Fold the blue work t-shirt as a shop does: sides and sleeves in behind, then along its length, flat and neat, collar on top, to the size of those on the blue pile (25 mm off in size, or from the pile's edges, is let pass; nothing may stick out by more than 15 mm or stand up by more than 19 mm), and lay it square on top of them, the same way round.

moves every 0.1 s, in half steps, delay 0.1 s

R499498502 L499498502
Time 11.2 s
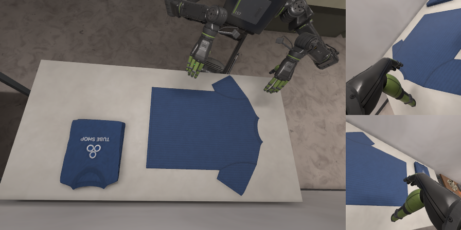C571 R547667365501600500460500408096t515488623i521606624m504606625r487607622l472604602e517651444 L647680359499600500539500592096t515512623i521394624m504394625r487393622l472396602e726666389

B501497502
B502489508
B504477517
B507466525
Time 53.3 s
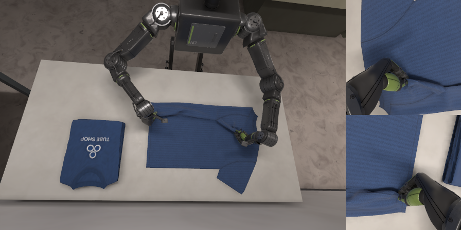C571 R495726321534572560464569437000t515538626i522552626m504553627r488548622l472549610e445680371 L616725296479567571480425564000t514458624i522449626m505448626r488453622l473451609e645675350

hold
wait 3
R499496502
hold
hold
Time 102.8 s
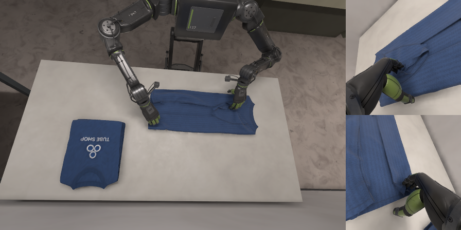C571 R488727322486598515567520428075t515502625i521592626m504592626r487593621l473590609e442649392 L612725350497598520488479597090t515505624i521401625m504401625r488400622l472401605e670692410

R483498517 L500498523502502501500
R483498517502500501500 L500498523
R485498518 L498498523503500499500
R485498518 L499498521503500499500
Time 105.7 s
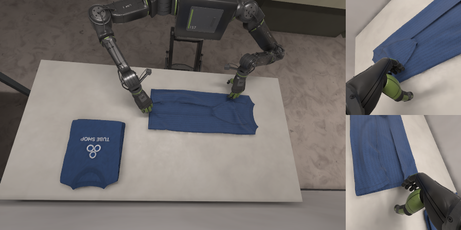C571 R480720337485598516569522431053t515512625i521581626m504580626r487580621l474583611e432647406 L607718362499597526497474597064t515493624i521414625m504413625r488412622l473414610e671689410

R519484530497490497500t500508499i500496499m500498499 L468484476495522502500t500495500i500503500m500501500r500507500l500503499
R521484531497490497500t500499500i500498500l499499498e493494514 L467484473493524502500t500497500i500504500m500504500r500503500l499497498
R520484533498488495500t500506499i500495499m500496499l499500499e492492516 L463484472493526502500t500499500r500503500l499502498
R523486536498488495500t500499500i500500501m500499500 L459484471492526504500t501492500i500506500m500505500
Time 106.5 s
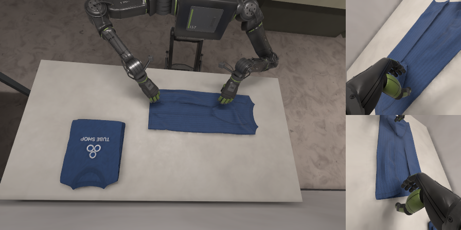C571 R490715351489599508582514444047t515516624i521579625m504578625r487579621l472581609e428646414 L589713348504599516537484592043t515481624i521424625m504422625r488421622l473419609e660691396

R530490536496484494500 L448490467490532503500
R530492534498484495500 L446492468490532503500t500502500
R531494532498486495500 L443494469492532504500
R531496532496486494500 L443496469492534504500
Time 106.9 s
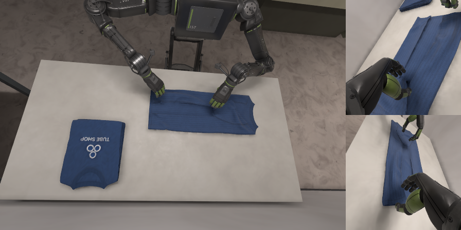C571 R496714358492600504588509454047t515516624i521579625m504578625r487579621l472581609e427647417 L577711341505600508559490580048t515485624i521422625m504422626r488421622l473419609e652691389

R531498532498484495500 L443498469494534504500
R532498530499482496500 L443498469496534505500
R533500527499482496500 L440500470496534505500
R534500525499484496500 L438504472496534505500
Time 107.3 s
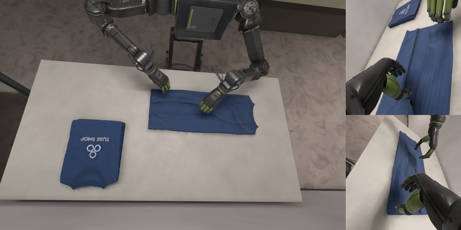C571 R503714364495600502594505466047t515516624i521579625m504578625r487579621l472581609e427648416 L564711333504600504578494562048t515485624i521422625m504422626r488421622l473419609e642690382

R534502525499484496500 L437506474498534506500
R534504525499484496500e505496485 L438506476498534506500
R535504521499484496500 L438506476498532506500
R534504518499486496500 L440508479498530506500
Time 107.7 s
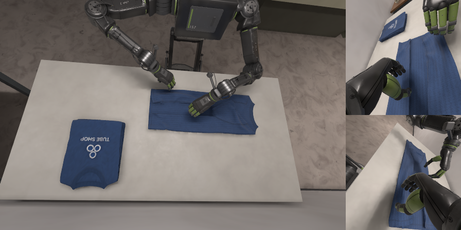C571 R511715368498600501597502477047t515516624i521579625m504578625r487579621l472581609e429647413 L549713327502600502592498540048t515485624i521422625m504422626r488421622l473419609e630688377

R534506518499486496500 L442510479496530505500
R532504518499486497500 L443510482496530505500
R531506515499486497500 L444510484499528504500
R530506513499488497500 L448510486499524504500
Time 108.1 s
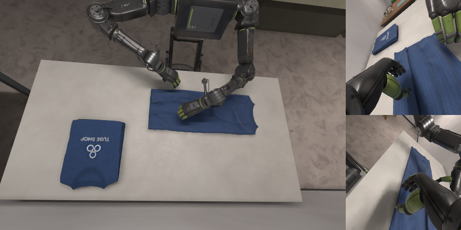C571 R517716372501600500599499488047t515516624i521579625m504578625r487579621l472581609e431649408 L536716323499600501598501518048t515485624i521422625m504422626r488421622l473419609e616686373

R528506510499490497500 L452510485497522503500
R526506511499490497500 L455510488497522503500
R522506510499490497500 L458508492499520504500e446474490
R519506507499492497500e510500484 L467508492499516504500e457470489
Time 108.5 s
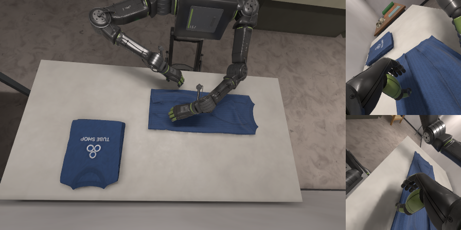C571 R523718373503600500600497496047t515516624i521579625m504578625r487579621l472581609e433650404 L525718320497600501600503502048t515485624i521422625m504422626r488421622l473419609e603681370

R513504505 L483502494
L496498499
hold
L503498503500502500500
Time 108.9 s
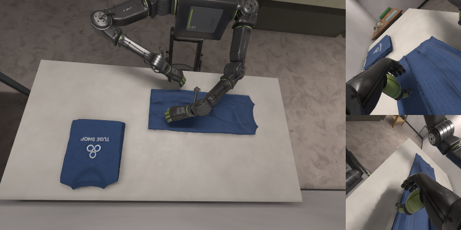C571 R524719374503600499600497498047t515516624i521579625m504578625r487579621l472581609e434649402 L523719319496600500600504498048t515485624i521422625m504422626r488421622l473419609e600679370

hold
hold
L501498503
hold
L503496503
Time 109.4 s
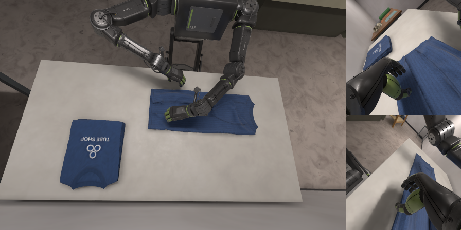C571 R524719374503600500600497497047t515516624i521579625m504578625r487579621l472581609e434649402 L523719319497600500600503497048t515485624i521422625m504422626r488421622l473419609e600678370

hold
hold
hold
B502496500
B508486500
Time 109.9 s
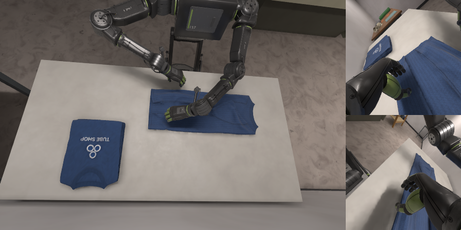C571 R524719374503600499600497497047t515516624i521579625m504578625r487579621l472581609e434649402 L523719319497600500600503497048t515485624i521422625m504422626r488421622l473419609e599678369

B515473501
B521461501
L490502499 B524455501
R494500500501500498500 B524455500
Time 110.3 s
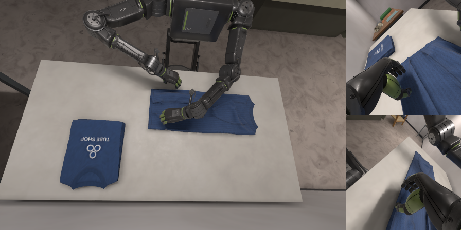C571 R512719367503600499600497498047t515516624i521579625m504578625r487579621l472581609e418650394 L511719312496600500600504498048t515485624i521422625m504422626r488421622l473419609e584678362

B520462500
B514474500
B507488501
R513494507
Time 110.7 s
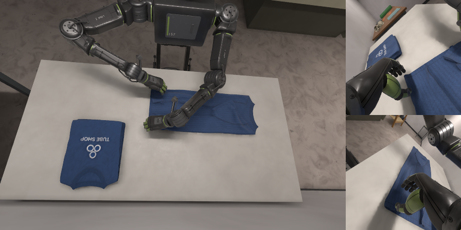C571 R495719359504600500600496498047t515516624i521579625m504578625r487579621l472581609e406649387 L494719304497600501600503498048t515485624i521422625m504422626r488421622l473419609e573679355

hold
hold
hold
hold
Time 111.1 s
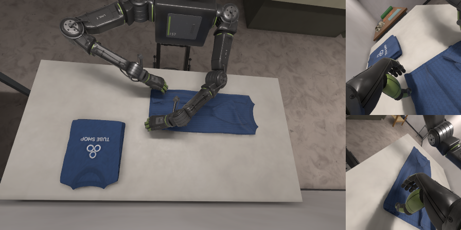C571 R497719360503600499600497498047t515516624i521579625m504578625r487579621l472581609e407650388 L497719305496600500600504498048t515485624i521422625m504422626r488421622l473419609e572679356

hold
hold
hold
hold
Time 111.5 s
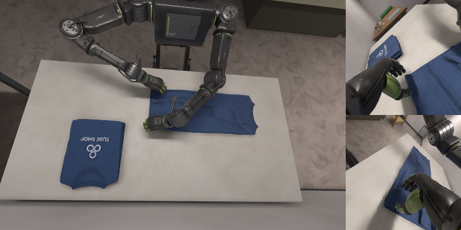C571 R496719359504600500600496498047t515516624i521579625m504578625r487579621l472581609e406650387 L495719304497600500600503498048t515485624i521422625m504422626r488421622l473419609e572679355

R503506503 L501504504
R503514503 L501512504
R503518503 L501518504e502500501
R503518503 L502518505e505496498
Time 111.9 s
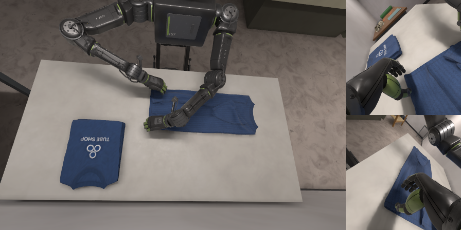C571 R497721359504600500600496498047t515516624i521579625m504578625r487579621l472581609e407651387 L495721305497600500600503498048t515485624i521422625m504422626r488421622l473419609e573679356

R504520506499500502500 L502518505e503498499
R504520506 L502518505e500502500
R503520503 L502518505e498502499
R503520503 L503518503498500499500e498502499
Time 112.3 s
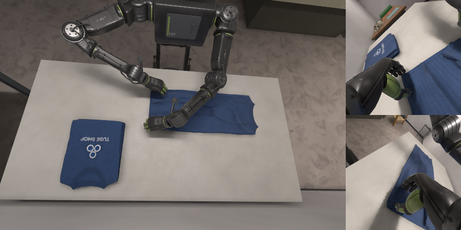C571 R497726360503600499600497498047t515516624i521579625m504578625r487579621l472581609e408653386 L495726305497600500600503498048t515485624i521422625m504422626r488421622l473419609e574679356

R503518503 L503516503e498500499
R502516501 L501512503500500500500e496498501
R502514501 L501510503e494498500
R501510503 L501508503e496496499
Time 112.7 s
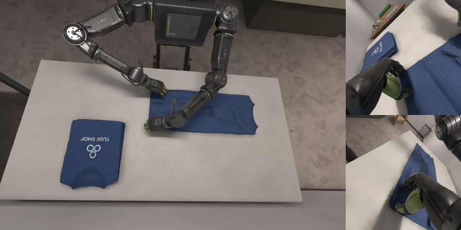C571 R497730360503600499600497498047t515516624i521579625m504578625r487579621l472581609e409654385 L495729305497600500600503498048t515485624i521422625m504422625r488421622l473419609e573679356

R501508503 L501506503e496496499
R501506503 L504506501e496498499
Le498498499
Lm500499500
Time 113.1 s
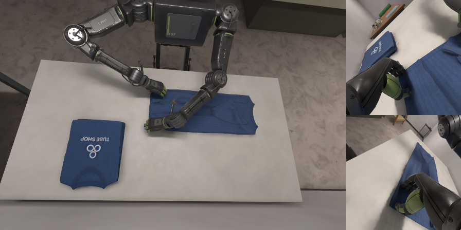C571 R497732360503600499600497498048t515515624i521579625m504578625r487579621l472581609e409655384 L495730305497600500600503498048t515485624i521422625m504422625r488421622l473419609e574678355

R502502501 Lr499500500
Rm499501501
Rt501501500i500499500m499500501r500499500l501499500 Lt500499501i500501500m500501500r499501500l500501500
Rt500505500i500495500m500496500r500495500l501495500 Lt500495500i500505500m500505500r500505500l500505500
R506502502m500495500 L506502502
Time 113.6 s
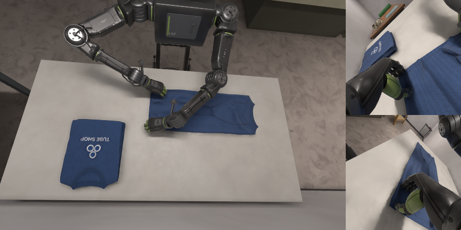C571 R497732360503600499600497498046t515516624i521577625m504577625r487577621l473579609e409655384 L495730305497600500600503498046t515484625i521423625m504423625r487423622l473421609e574678355

R508502501i500495500m500495500r500495500l500495500 L508502501t500495500i500505500m500505500r501505500l500505500e505494498
R508502501502500501500t500504500i500495500m500495500r500495500l500495500 L510502501t500496500i500505500m500505500r500506500l500505500e508492496
R508502503i500495500m500495500r500495500l500495500 Lt500496500i500505500m500505500l500505500e507496498
R508502503t500504500i500495500m500495500r500495500l500495500 L508502503t500496500i500505500m500505500r500505500l500505500
